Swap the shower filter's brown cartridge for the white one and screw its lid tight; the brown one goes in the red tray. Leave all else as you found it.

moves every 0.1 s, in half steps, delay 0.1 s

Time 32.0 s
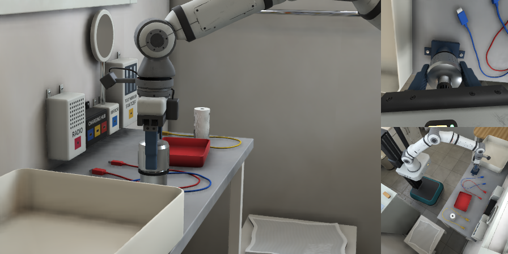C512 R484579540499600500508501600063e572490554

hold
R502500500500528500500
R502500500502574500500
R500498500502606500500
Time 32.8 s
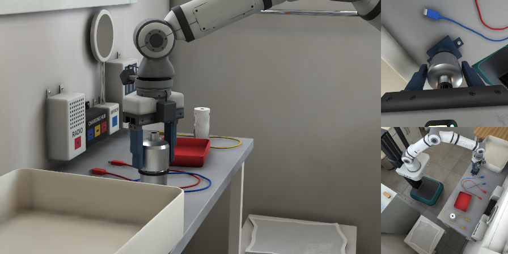C512 R484579540500600500580500560067e572491554

R500500500502618500500
R502500500500618500500
R502498500500618500500
R500498500500618500500
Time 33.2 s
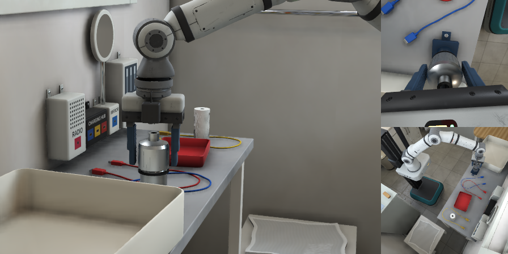C512 R484579540500600500598501481067e572491553

R500498500500618500500
R500500500500618500500
R500500500502618500500
R500500500502616500500
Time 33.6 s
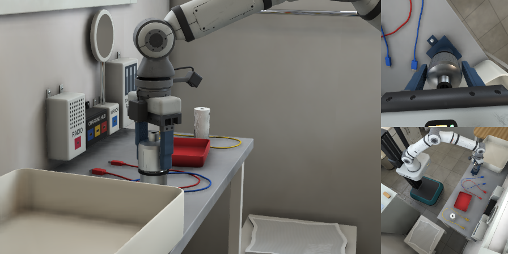C512 R484579540500600500551500414067e572491554

R500500500500616500500
R502500500500618500500
R502500500500618500500
R500500500500618500500
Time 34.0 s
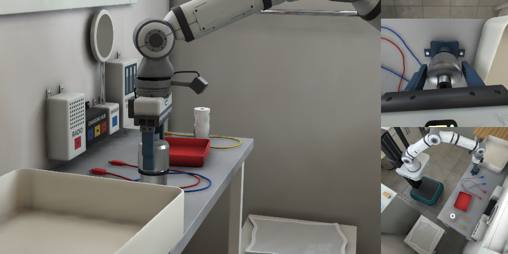C512 R484579540500600500471500404067e571491554

R500498500500618500500
R500498500502618500500
R500500500502618500500
R500500500500588500500
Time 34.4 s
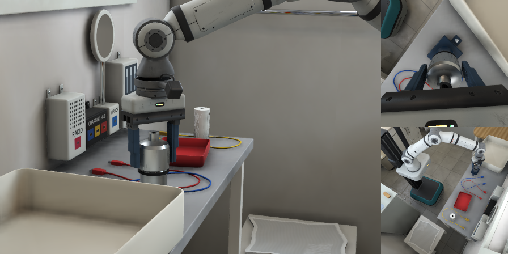C512 R484579540500600500410500457067e571491553

R500500500500544500500
hold
R502500498500500500481
hold
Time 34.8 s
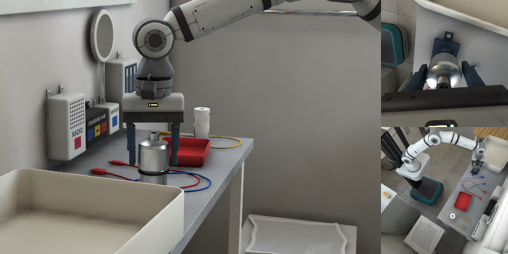C512 R484579540500600500400500496067e571491553

hold
hold
hold
hold
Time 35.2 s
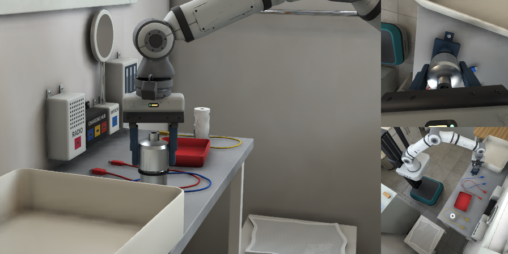C512 R484579540500600500400500496058e571491553

hold
R500498500500472500500
R500498500500426500500
R500498500500394500500
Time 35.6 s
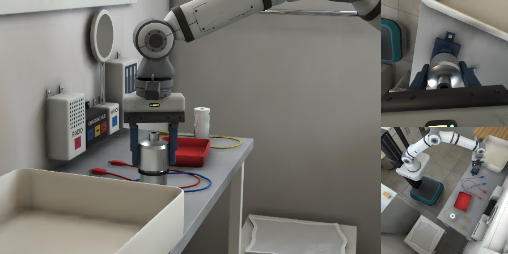C512 R484579540500600500402500483058e571491553

R500498500498384500500
R500498500498382500500
R500498500498382500500
R500498500498382500500
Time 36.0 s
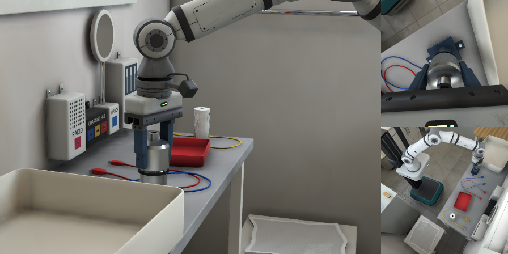C512 R484579540499600500446500416058e572491553

R500498500498382498500
R500498500498382498500
R500498500498382498500
R500498500498382498500
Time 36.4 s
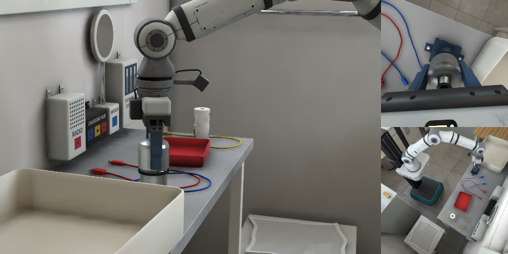C512 R484579540499600501526501403058e572490553

R500498498498382498500
R500498498498382498500
R500498498498382498500
R500498498498382498500
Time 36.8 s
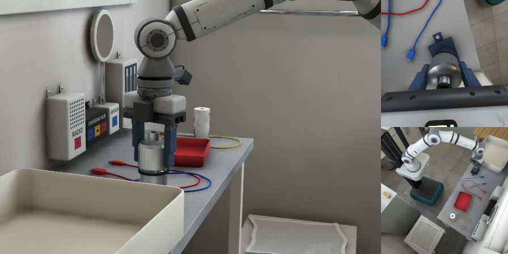C512 R484579541499600500589501454058e572490553

R500498498499382496500
R500498498499382496500
R500498498501382496500
R500498498501382496500
